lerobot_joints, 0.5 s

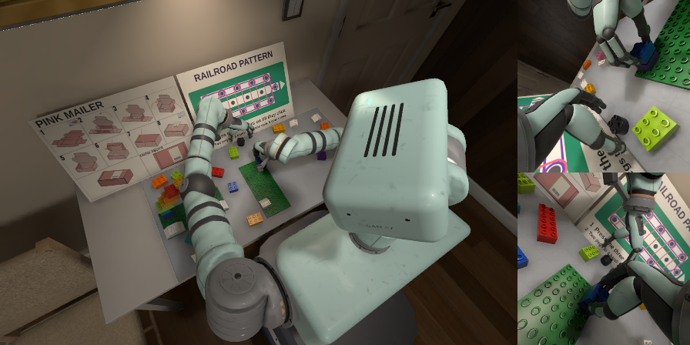R joints 55 31 -58 118 67 -124 122, 444 -42 55, -1 2 -100, 100 -2 -1, 26, tips 13 18 104, 18 57 105, 4 58 105. L joints 72 11 -36 45 107 -93 -46, 575 -30 50, 9 -3 -100, 25 97 0, 62, tips 13 -2 105, 17 -77 106, 3 -77 105. Torso joints 252. Base. Camera 35 232 798, 42 -28 -86, -50 -86 4
{"right_j1.pos": 55.5, "right_j2.pos": 31.4, "right_j3.pos": -57.6, "right_j4.pos": 118.2, "right_j5.pos": 66.7, "right_j6.pos": -124.1, "right_j7.pos": 121.9, "right_grip.pos": 33, "right_thumb_x.pos": 12.8, "right_thumb_y.pos": 18.3, "right_thumb_z.pos": 104.3, "right_index_x.pos": 17.8, "right_index_y.pos": 56.8, "right_index_z.pos": 105.2, "right_middle_x.pos": 3.8, "right_middle_y.pos": 57.5, "right_middle_z.pos": 105.2, "left_j1.pos": 71.9, "left_j2.pos": 11.2, "left_j3.pos": -36.1, "left_j4.pos": 44.8, "left_j5.pos": 106.8, "left_j6.pos": -92.6, "left_j7.pos": -46.4, "left_grip.pos": 77, "left_thumb_x.pos": 12.5, "left_thumb_y.pos": -1.6, "left_thumb_z.pos": 104.9, "left_index_x.pos": 17.4, "left_index_y.pos": -76.5, "left_index_z.pos": 105.6, "left_middle_x.pos": 3.1, "left_middle_y.pos": -76.5, "left_middle_z.pos": 105.5, "t1.pos": 252.3, "forward.pos": 0.0, "left.pos": 0.0, "turn_left.pos": 0.0}

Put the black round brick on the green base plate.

{"right_j1.pos": 55.4, "right_j2.pos": 31.5, "right_j3.pos": -57.6, "right_j4.pos": 118.1, "right_j5.pos": 66.7, "right_j6.pos": -123.8, "right_j7.pos": 121.7, "right_grip.pos": 14, "right_thumb_x.pos": 14.6, "right_thumb_y.pos": 41.3, "right_thumb_z.pos": 97.3, "right_index_x.pos": 16.8, "right_index_y.pos": 42.9, "right_index_z.pos": 101.2, "right_middle_x.pos": 3.8, "right_middle_y.pos": 50.5, "right_middle_z.pos": 103.2, "left_j1.pos": 71.6, "left_j2.pos": 10.6, "left_j3.pos": -36.0, "left_j4.pos": 43.4, "left_j5.pos": 106.1, "left_j6.pos": -91.7, "left_j7.pos": -48.0, "left_grip.pos": 67, "left_thumb_x.pos": 12.5, "left_thumb_y.pos": -7.6, "left_thumb_z.pos": 104.9, "left_index_x.pos": 17.4, "left_index_y.pos": -69.5, "left_index_z.pos": 105.6, "left_middle_x.pos": 3.1, "left_middle_y.pos": -68.5, "left_middle_z.pos": 105.5, "t1.pos": 252.1, "forward.pos": 0.0, "left.pos": 0.0, "turn_left.pos": 0.0}
